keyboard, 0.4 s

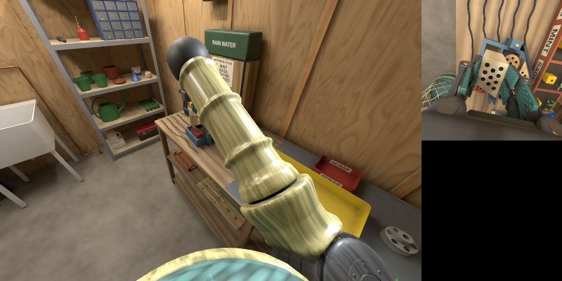R -135 486 901, 1 100 0, 83 0 55, 45. Base. Head -31 39. Camera 684, 0 63 78, 100 0 0

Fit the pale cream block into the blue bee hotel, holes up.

> a5 f31 w3 x5
